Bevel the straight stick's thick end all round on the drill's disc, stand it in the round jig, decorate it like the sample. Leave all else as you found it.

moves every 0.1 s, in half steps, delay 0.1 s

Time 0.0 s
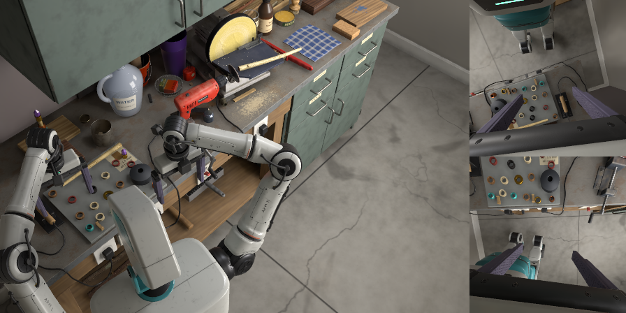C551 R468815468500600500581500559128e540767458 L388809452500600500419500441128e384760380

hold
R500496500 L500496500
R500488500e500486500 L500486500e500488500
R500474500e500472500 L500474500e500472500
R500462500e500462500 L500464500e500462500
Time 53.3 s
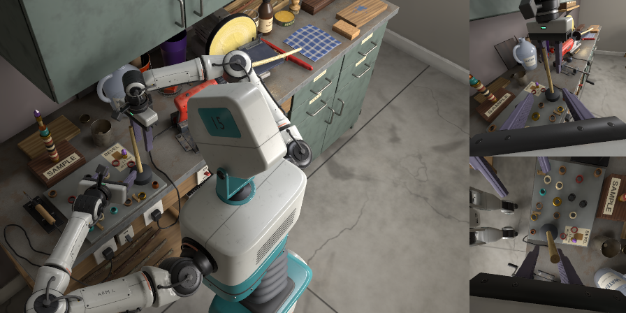C551 R435821519498600499428500569044e508752534 L422815483514555582598502482070e407765352

R544462542480500518500 L520562514490542506500
R542460538474500524500 L520562514490542506500
R540456532468500530500 L520562514490542506500
R538456532466500532500 L518564514490542506500
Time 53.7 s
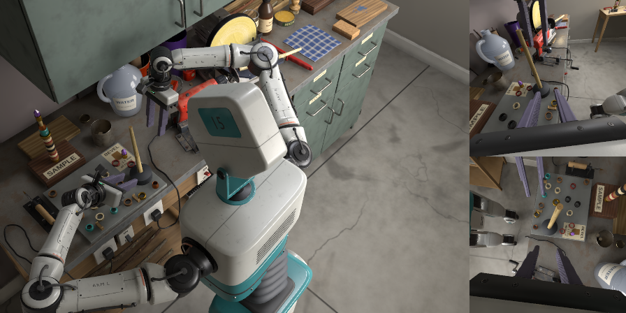C551 R445813528482597482428500569044e528754545 L426828486537562569587503451036e400774363

R536456532466500532500 L518562512490542506500
R536456530468500530500 L518562512492542506500
R532458526472498526500 L514556510492536506500
R524468520478498520500 L510542508494526504500
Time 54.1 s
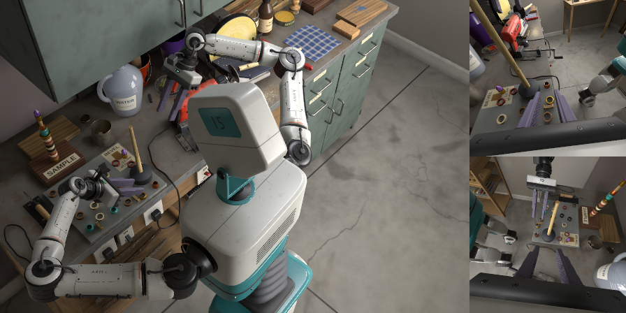C551 R453803535461583460428499569044e550763553 L430842489553568550568501426036e396781379

R516480514484500514500 L504526506496518502500
R508490506 L502514502498510502500e502496522
R502496502498500502500e504500500 L500506500e502492508
Re502492500 Le500498502
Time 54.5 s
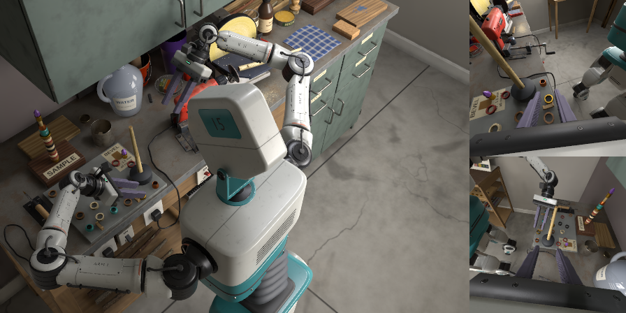C551 R456799537454575452428500569044e557769554 L431847490558570542558500419036e396784389

hold
R502504500
hold
L502506502
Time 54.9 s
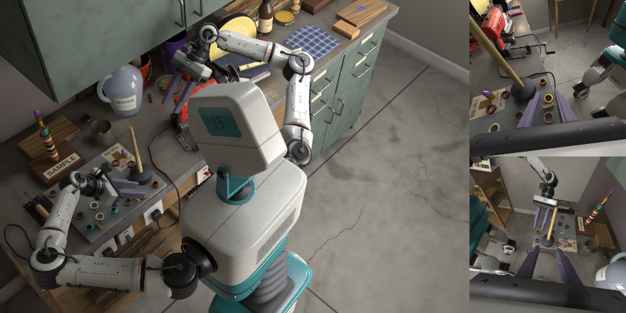C551 R456799537454574452428500569044e558768554 L431847490558570542558500419036e396784389

L506522504498500500500
L510536508
L512538508
L508530506500500502464
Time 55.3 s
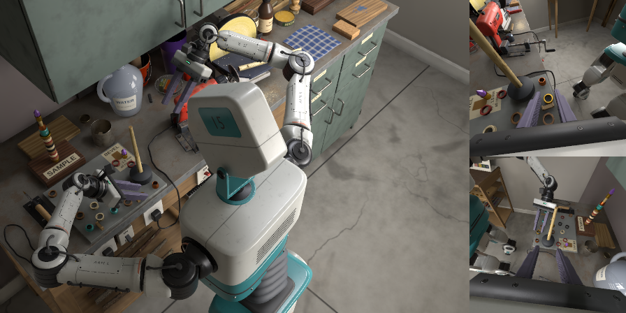C551 R456799537454574452428500569044e558768554 L432853491558571541558499419036e396785390

L504516502
hold
hold
hold
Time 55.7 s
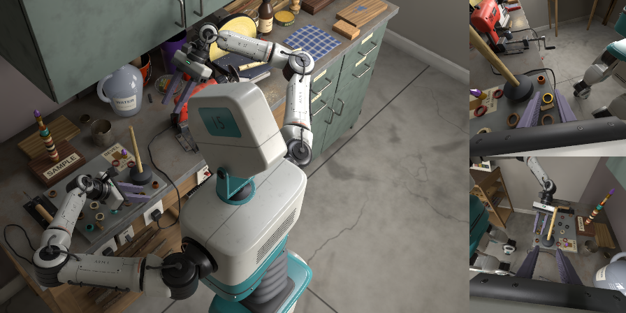C551 R456799537454574452428500569044e558768554 L433856492557571541558500419026e396787392

hold
L500492500
L500476502
L498456504
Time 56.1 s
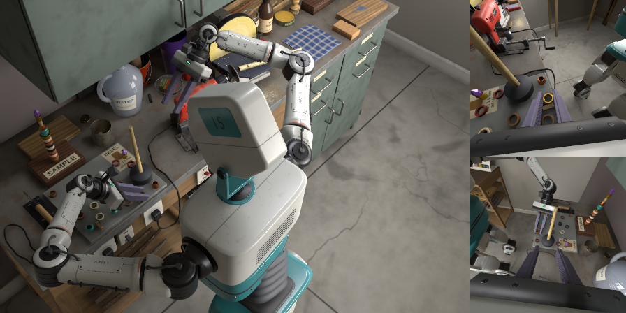C551 R456799537454574452428500569044e558768554 L433854492557571541558500419025e396787392

L498434506500498500500
L496416510500496500500
L494400514e506448500
L492390516500496500500
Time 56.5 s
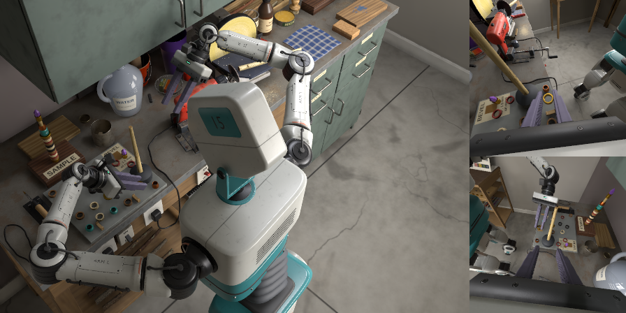C551 R456799537454575452428500569044e557768554 L432836494556571542560500420025e397778391

L492386518500496498500
L492386518500496498500
L492388516500496500500
L492388518500496500500e518444516
